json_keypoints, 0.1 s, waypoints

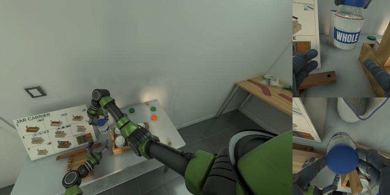R 651 119 183, 7 -2 -100, 30 -95 4, 48, tips 0 -32 144, 12 33 146, -12 34 147. L 562 156 81, 94 -26 -21, -26 -96 0, 85, tips 0 52 145, 12 -51 147, -12 -51 147. Base. Head -20 41. Camera 114 -27 808, 71 -26 -66, -34 -94 0
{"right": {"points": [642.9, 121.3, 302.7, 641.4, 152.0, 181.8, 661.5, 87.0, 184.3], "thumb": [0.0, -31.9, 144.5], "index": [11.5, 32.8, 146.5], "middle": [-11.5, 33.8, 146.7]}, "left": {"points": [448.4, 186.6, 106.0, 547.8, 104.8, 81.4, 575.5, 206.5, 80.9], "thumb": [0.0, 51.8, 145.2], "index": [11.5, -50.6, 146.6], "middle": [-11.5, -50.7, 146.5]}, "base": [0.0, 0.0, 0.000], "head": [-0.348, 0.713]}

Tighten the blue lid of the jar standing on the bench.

{"right": {"points": [637.8, 136.6, 276.2, 630.9, 159.9, 155.6, 650.7, 109.1, 157.0], "thumb": [0.0, 1.1, 132.5], "index": [11.5, 3.7, 137.5], "middle": [-11.5, 2.8, 136.7]}, "left": {"points": [448.2, 186.6, 106.4, 547.5, 104.6, 81.7, 575.2, 206.7, 81.0], "thumb": [0.0, 51.6, 145.1], "index": [11.5, -50.7, 146.5], "middle": [-11.5, -50.8, 146.4]}, "base": [0.4, -0.8, 0.000]}
